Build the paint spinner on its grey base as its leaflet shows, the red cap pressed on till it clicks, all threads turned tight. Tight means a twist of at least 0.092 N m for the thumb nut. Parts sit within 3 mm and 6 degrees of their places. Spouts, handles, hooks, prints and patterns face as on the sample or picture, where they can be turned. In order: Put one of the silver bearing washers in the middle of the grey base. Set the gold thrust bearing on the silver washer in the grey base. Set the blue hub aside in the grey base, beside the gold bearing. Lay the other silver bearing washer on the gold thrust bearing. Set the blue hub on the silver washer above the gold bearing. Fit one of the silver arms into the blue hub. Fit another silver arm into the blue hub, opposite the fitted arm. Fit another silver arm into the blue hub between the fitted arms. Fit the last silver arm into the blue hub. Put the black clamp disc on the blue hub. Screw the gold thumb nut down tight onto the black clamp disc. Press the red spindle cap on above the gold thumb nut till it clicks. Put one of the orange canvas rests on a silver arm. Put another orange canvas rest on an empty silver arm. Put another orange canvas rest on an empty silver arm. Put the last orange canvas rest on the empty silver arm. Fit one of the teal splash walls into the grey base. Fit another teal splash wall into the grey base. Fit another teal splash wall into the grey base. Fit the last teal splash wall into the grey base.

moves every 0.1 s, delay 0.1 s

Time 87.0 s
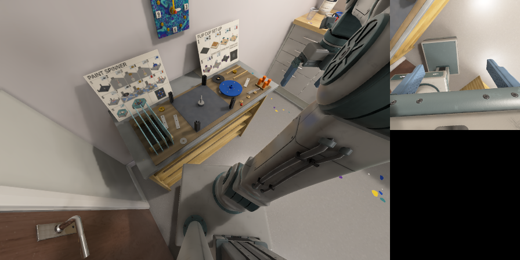C559 R592579347500600500600500496110e542515275

hold
B500500497
B500500490
B501500479
B501500466
R501500500 B502500455
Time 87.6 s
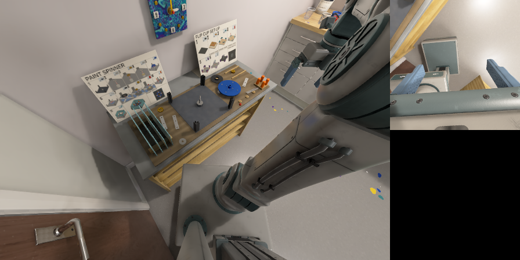C559 R592579347500600500600500496110e542515275

B502500446
R501500499 B502500438
B502500431
B503500424
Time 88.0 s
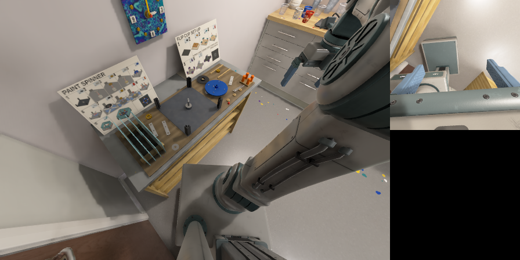C559 R592579347500600500600500496110e542515275

B503500419
B503500415
B503500412
R501500499 B504500411
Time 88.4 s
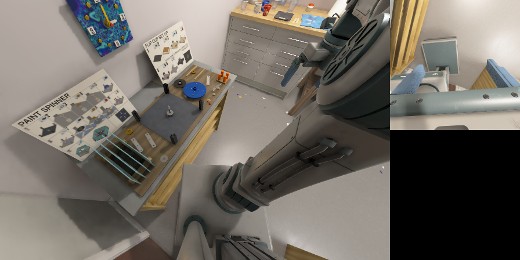C559 R592579347500600500600500496110e542515275

R501500500 B503500412
B503500414
B503500418
B503500423
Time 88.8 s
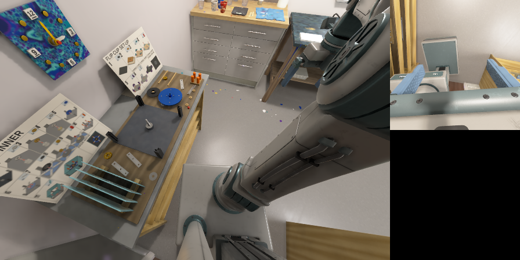C559 R593579347500600500600500496110e542515275

R499500501 B503500429
B502500437
B502500445
B502500456
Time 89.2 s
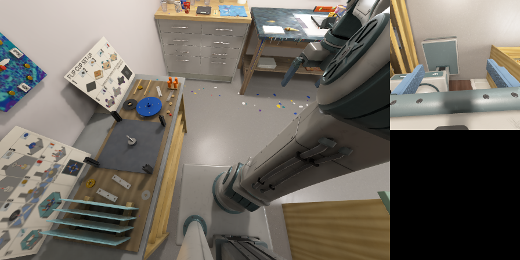C559 R592579347500600500600500496110e542515275

B502500466
B501500477
R499500500 B500500487
R499500500 B504500496
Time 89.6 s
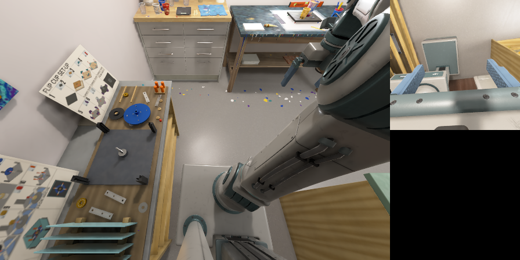C559 R592579347500600500600500496110e542515275

R499500501 B514500501
B528500501
B543500500
B554500499
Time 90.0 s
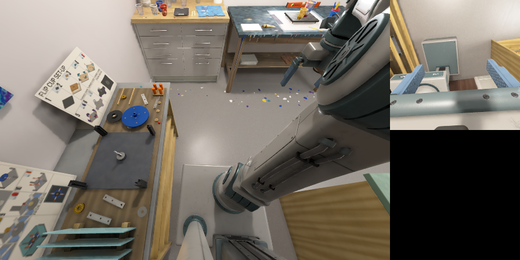C559 R592579348500600500600500496110e542515276

B562500499
B566500499
B568500499
B565500500
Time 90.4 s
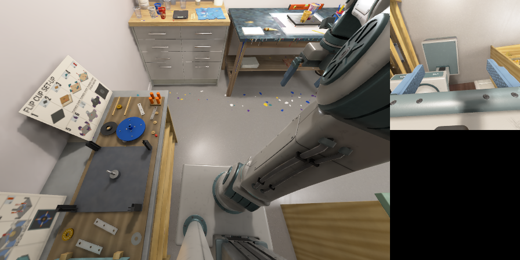C559 R592579348500600500600500496110e542515275

B558500500
B548500500
B536500500
B522500500
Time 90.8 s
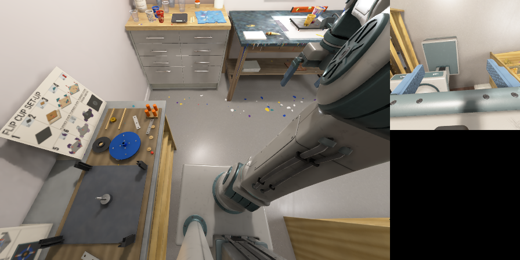C559 R592579347500600500600500496110e542515275

hold
B500500505
B499500513
B501500522
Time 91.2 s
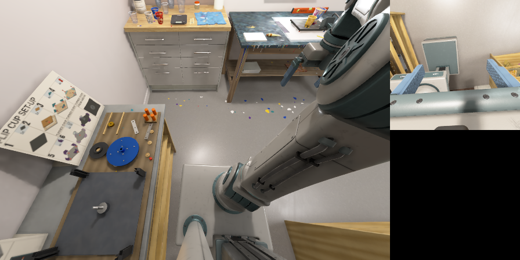C559 R592579348500600500600500496110e542515275

B503500530
R499500501 B503500537
B504500544
B504500550
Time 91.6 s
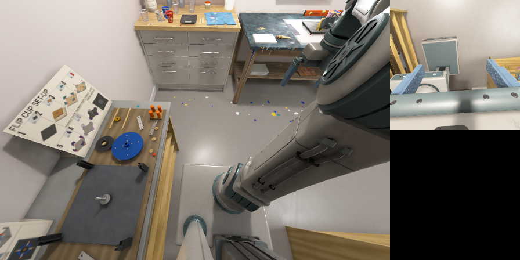C559 R592579348500600500600500496110e542515275

B505500556
B505500562
B505500568
R499500500 B505500573
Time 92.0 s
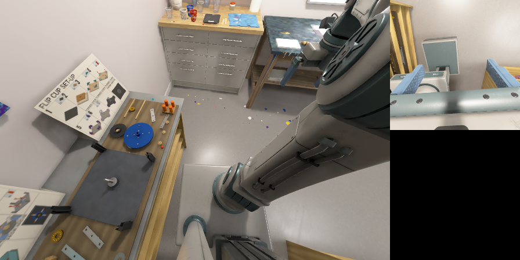C559 R592579348500600500600500496110e542515275

B506500577
B507500581
B507500585
B507501589
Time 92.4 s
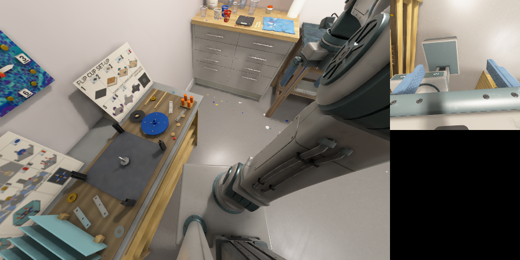C559 R592579348500600500600500496110e542515275

B507501591
B507501592
B507501593
B507501593
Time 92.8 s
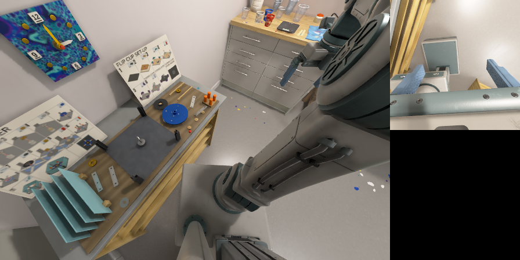C559 R592579348500600500600500496110e542515275

B507501593
B507501591
B507501590
B507501587
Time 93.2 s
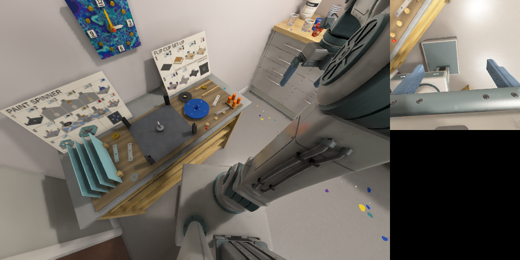C559 R592579348500600500600500496110e542515275

B507501584
B506501580
B506501576
B505501571
